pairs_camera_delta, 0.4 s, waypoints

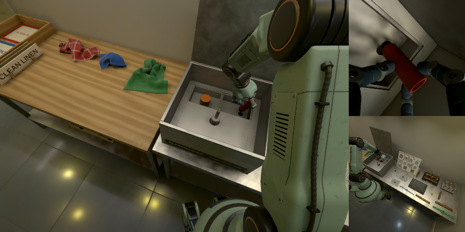R 346 -64 770, 51 46 73, 84 -10 -53, 36, tips 0 -28 147, 21 14 148, -21 12 148. Base. Head -8 58. Camera 736, 0 -53 -85

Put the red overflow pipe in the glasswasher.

position x=-11 y=+1 z=-3 rotation rx=-7.0 ry=+9.2 rz=-9.2 grip=-16 thumb thumb_x=+0 thumb_y=+1 thumb_z=+0 index index_x=-10 index_y=-1 index_z=-3 middle middle_x=+10 middle_y=+0 middle_z=-3 | base forward=+0 left=+0 turn_left=+0.0
